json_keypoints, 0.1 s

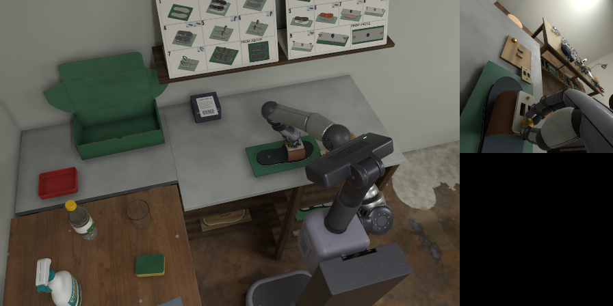R 492 -48 94, 1 0 -100, -53 -85 0, 11, tips 14 28 104, 20 51 105, 5 52 106, -9 36 46. Base. Camera -339 448 1274, 57 -17 -80, -26 -97 2
{"arm": {"points": [491.1, -48.2, 214.1, 500.4, -35.3, 94.2, 483.8, -61.7, 94.1], "thumb": [13.7, 27.5, 104.0], "index": [20.2, 50.6, 105.2], "middle": [5.1, 52.0, 105.5], "ring": [-9.1, 36.1, 46.3]}, "base": [0.0, 0.0, 0.000]}

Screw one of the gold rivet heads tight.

{"arm": {"points": [491.7, -47.3, 214.5, 501.0, -32.4, 94.5, 482.9, -61.3, 94.4], "thumb": [13.7, 25.5, 104.0], "index": [20.2, 52.6, 105.2], "middle": [5.1, 55.0, 105.5], "ring": [-8.6, 35.7, 46.7]}, "base": [-0.1, -0.1, 0.000]}
